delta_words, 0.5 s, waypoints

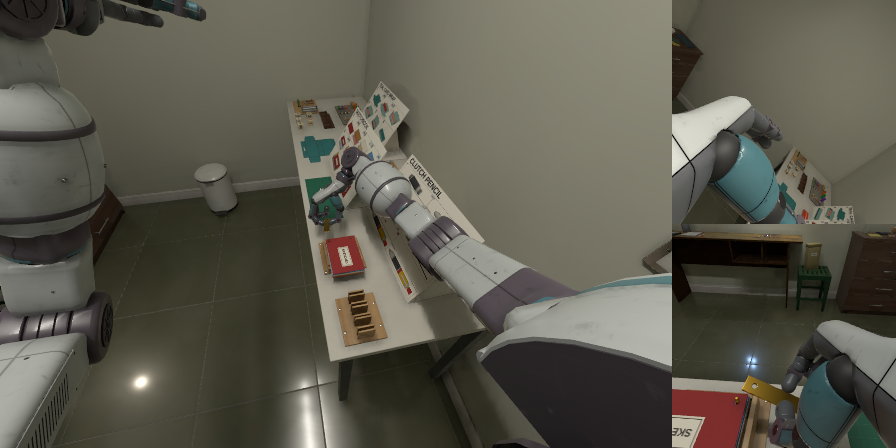R -36 676 646, 4 88 -48, -100 5 1, 3, tips 24 39 134, 27 72 136, 9 54 85. L -276 57 550, 59 30 75, 79 -4 -61, 119, tips 21 14 152, 30 -130 154, 6 -130 154. Base. Head -22 46. Camera 748, 0 72 69, 100 0 0

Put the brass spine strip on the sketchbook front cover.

R right 10 up 30 near 5 tipaway 6 cw 19 tipright 4 close 3t501509497i501493497m500501495 L right 0 tipaway 0 B500500500 E500500
